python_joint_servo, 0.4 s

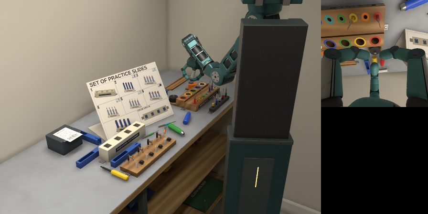R joints -40 28 91 -35 -113 -89, 467 273 155, 8 23 -97, -47 87 17, 23, tips 0 -20 136, 17 10 137, -17 10 136. Torso joints 804. Base. Camera -1316 272 922, 88 8 -46, 8 -100 -2
arm.servo_j([-0.695, 0.490, 1.591, -0.602, -1.969, -1.561])
arm.gripper.move(0.023)
arm.move_thumb(0.000, -0.020, 0.136)
arm.move_index(0.017, 0.010, 0.137)
arm.move_middle(-0.017, 0.010, 0.136)
torso.move(0.804)
base.move(0.000, 0.000, 0.000)

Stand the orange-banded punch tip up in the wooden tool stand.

arm.servo_j([-1.049, 0.365, 1.706, -0.776, -1.969, -1.545])
arm.move_thumb(0.000, -0.019, 0.137)
arm.move_index(0.017, 0.009, 0.137)
arm.move_middle(-0.017, 0.009, 0.136)
